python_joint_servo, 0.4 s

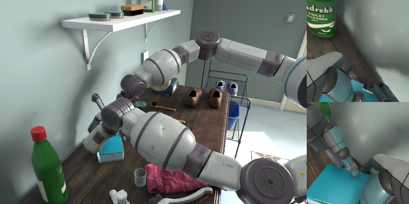R joints -38 143 56 75 98 -32 40, 979 -206 34, -1 26 -97, 100 5 0, 97, tips 24 -4 154, 30 112 155, 6 114 154. L joints 110 4 -56 51 59 -72 100, 1013 -163 64, 0 -80 -60, -63 -47 62, 9, tips 22 -42 153, 22 -89 155, 8 -54 93. Torso joints 282. Camera 899 553 597, -13 -88 -46, -99 13 3
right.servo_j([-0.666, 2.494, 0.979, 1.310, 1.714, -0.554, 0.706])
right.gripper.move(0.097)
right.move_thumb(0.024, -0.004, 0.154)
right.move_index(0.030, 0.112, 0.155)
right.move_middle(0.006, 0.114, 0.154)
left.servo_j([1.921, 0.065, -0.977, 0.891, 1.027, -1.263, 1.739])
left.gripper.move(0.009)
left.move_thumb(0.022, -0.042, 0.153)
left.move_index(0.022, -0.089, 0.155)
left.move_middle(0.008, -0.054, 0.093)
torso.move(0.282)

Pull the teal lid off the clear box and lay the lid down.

right.servo_j([-0.667, 2.501, 0.973, 1.304, 1.710, -0.559, 0.725])
right.gripper.move(0.082)
right.move_thumb(0.028, 0.037, 0.154)
right.move_index(0.029, 0.086, 0.154)
right.move_middle(0.006, 0.100, 0.153)
left.servo_j([1.929, 0.067, -0.973, 0.902, 1.024, -1.276, 1.751])
left.gripper.move(0.002)
left.move_thumb(0.022, -0.049, 0.153)
left.move_index(0.023, -0.087, 0.155)
left.move_middle(0.008, -0.055, 0.093)
